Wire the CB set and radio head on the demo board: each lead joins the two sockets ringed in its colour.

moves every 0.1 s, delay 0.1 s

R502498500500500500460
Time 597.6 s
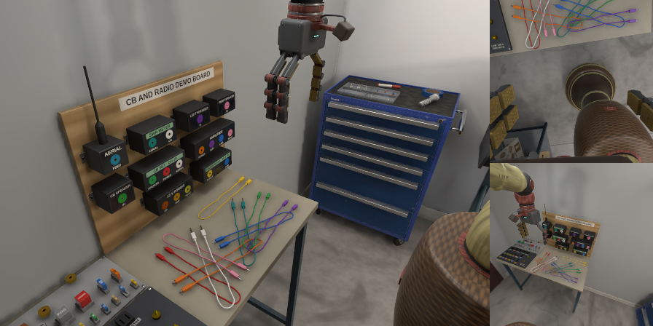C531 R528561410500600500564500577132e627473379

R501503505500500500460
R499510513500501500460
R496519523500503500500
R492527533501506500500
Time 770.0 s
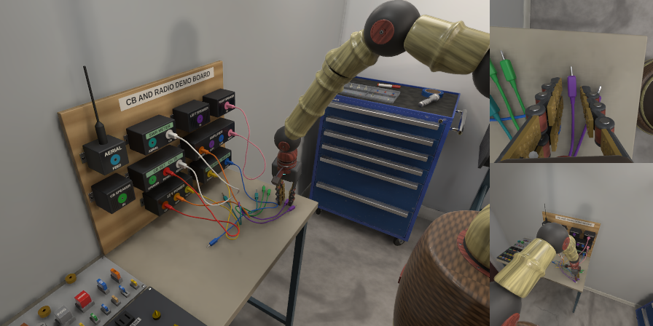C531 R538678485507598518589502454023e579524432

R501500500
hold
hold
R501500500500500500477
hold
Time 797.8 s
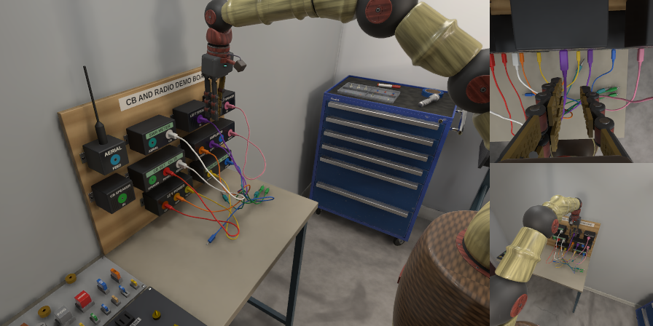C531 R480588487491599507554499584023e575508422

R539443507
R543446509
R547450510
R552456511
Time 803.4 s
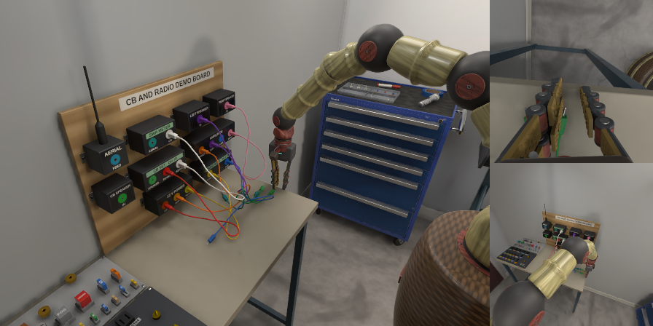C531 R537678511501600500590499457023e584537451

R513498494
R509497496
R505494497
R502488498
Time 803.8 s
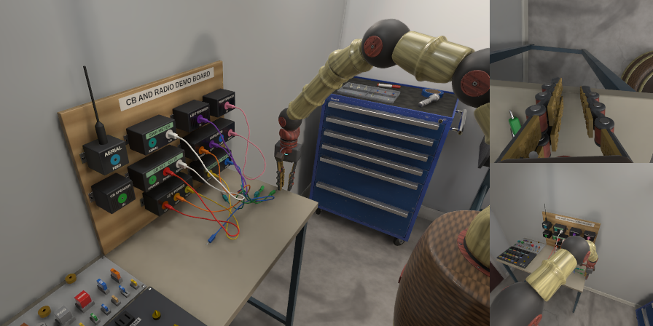C531 R541678509501600500590499457023e586534450

R498483495
R493481492
R488486486503503500500
R484493481507507499500
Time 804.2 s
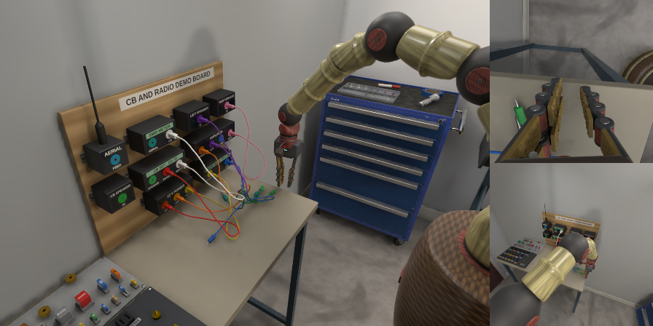C531 R539672508501600500590499457023e586531448

R484500479513512499500
R484500482517516500500
R487500485514514502500
R490500488509508502500
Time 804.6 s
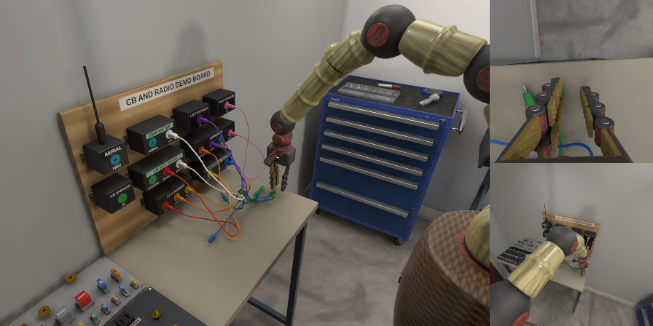C531 R532672500503598520580510441023e581526436

R495500493504504501500
hold
R501498500500500500500
hold
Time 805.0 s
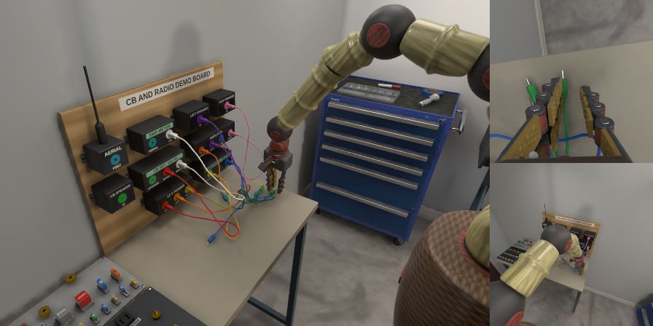C531 R530673498503597523578513438023e579526434

hold
R502493500
R501487500
R500476500499500499500
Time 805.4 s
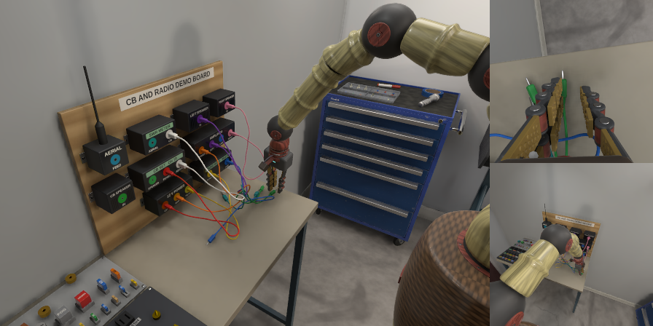C531 R530670498503597523578513438023e580524434

R499467500498500497500
R495456502497500496500
R492452503496501495500
R491479504495501495500
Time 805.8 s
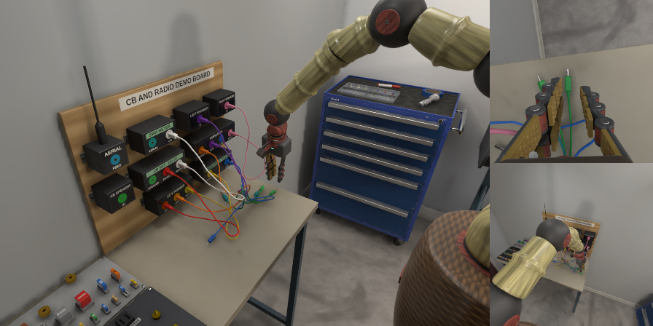C531 R528655498508598520578507438023e582518431

R492519503495501494500
R496545501496500495500
R498543501
R501528500500500500500
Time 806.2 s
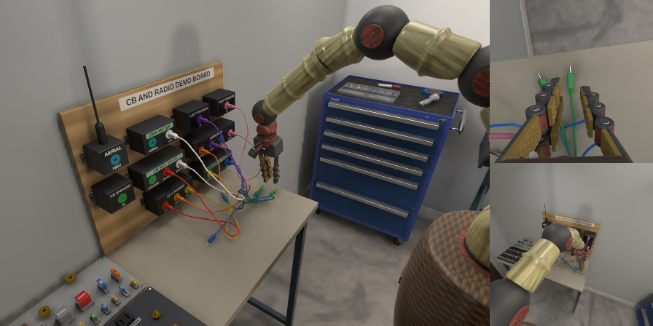C531 R525667500514598514578498437023e575529436

R504518498
R503508499
hold
hold
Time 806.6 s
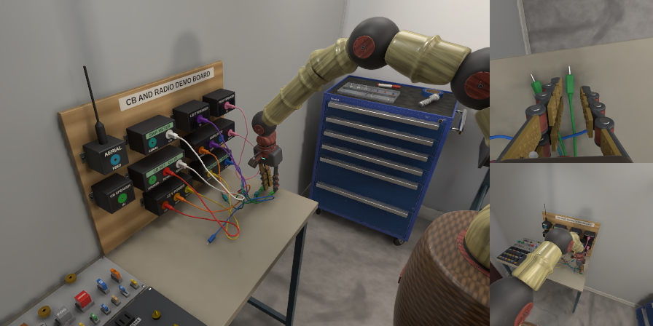C531 R526672499514598515578498437023e574532437

hold
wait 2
R502498500
hold
hold
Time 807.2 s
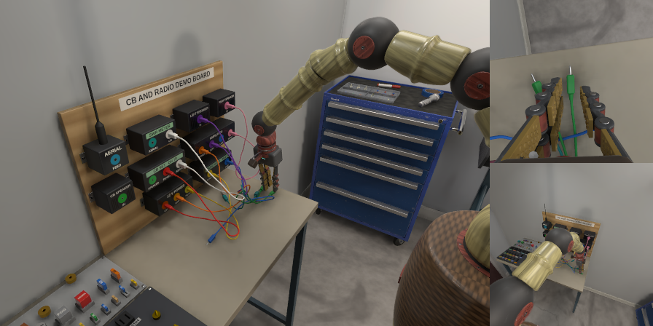C531 R526672500514598515578498437023e574532437

hold
R501501499501500501500
R501505499
R501510499501501501500
R501512500501501502500
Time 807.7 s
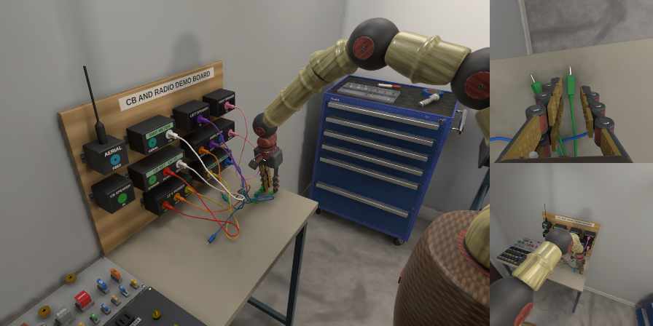C531 R526675499513598516578500437023e574534438

R501511500
R501507500501500501500
hold
R501500499
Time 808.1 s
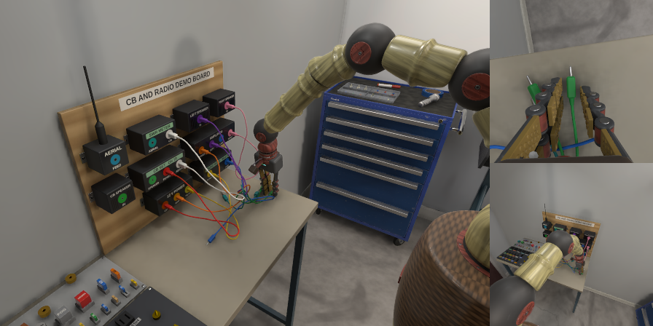C531 R526678500512598517577502437023e573535438

hold
hold
R501500499500500500477
hold
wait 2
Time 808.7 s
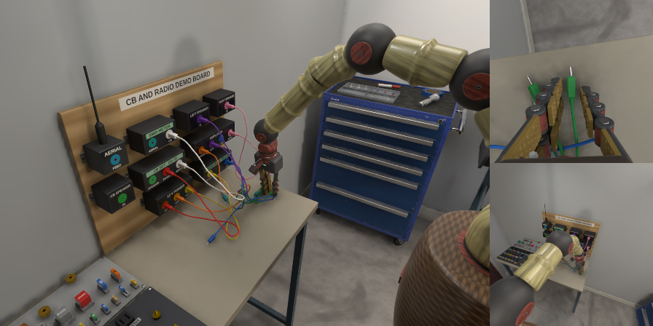C531 R526678500511598517577502436023e573535438

hold
hold
hold
hold
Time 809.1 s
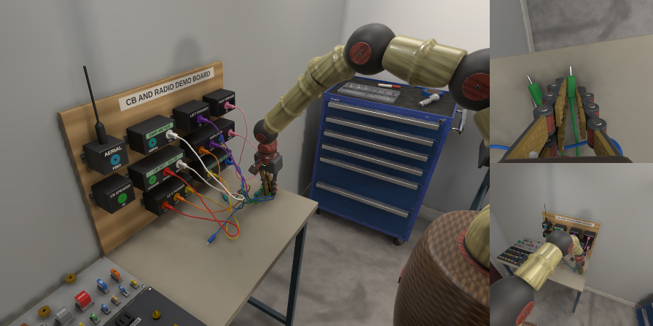C531 R525678499511598517577502436011e573535438

hold
R502499500
hold
hold
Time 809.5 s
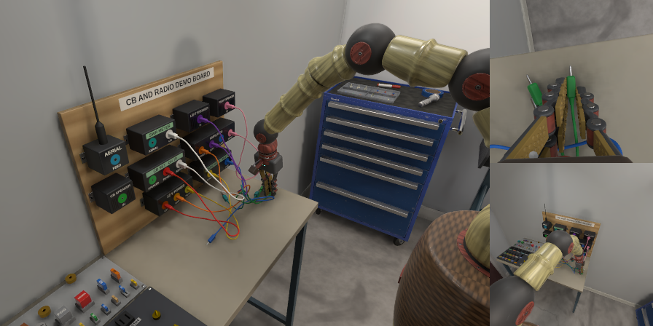C531 R526678499511598517577502437010e573535438

hold
R507494498
R513489495
R520482491
